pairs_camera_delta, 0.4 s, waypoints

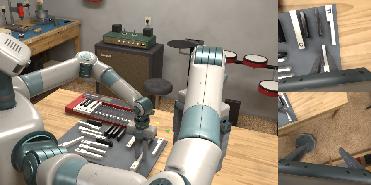R 151 162 827, -2 90 44, 63 35 -69, 128. L 8 294 1433, -2 90 44, 92 19 -33, 23. Base. Camera 1776, 2 -90 -44

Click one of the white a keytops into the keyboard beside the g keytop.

R: position x=+0 y=+0 z=+0 | L: position x=+1 y=-8 z=-3 grip=-23 | base forward=+0 left=+0 turn_left=+0.0
